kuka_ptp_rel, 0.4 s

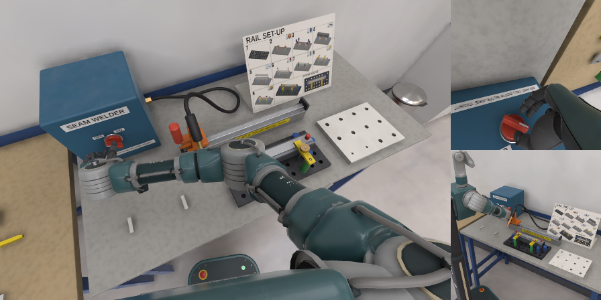R joints 51 -11 -91 79 4 -65 -53, 504 298 139, 97 0 -24, -18 68 -72, 30, tips 15 24 124, 24 69 126, 6 69 125, -10 40 66, -22 39 59. Torso joints 846. Base. Head -9 59. Camera 120 -10 701, 50 -8 -86, -15 -99 0

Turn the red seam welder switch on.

PTP_REL {A1 0.49, A2 -0.66, A3 0.44, A4 -2.11, A5 0.66, A6 1.41, A7 -0.62}
GRIP(29.9)
